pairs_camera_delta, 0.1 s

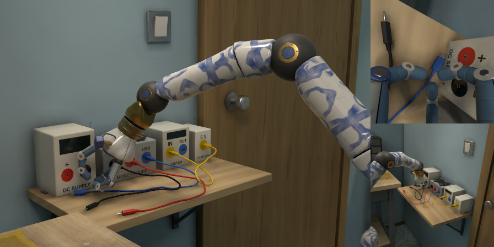R -220 141 1146, -58 80 14, -44 -46 77, 18, tips 0 -17 133, 15 9 132, -15 8 133. Base. Camera 398, 0 -98 -20

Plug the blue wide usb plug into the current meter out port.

position x=+1 y=+2 z=+2 rotation rx=-0.3 ry=-5.1 rz=-1.8 grip=+1 thumb thumb_x=+0 thumb_y=+0 thumb_z=+0 index index_x=+0 index_y=+0 index_z=+0 middle middle_x=+0 middle_y=+0 middle_z=+0 | base forward=+0 left=+0 turn_left=+0.0
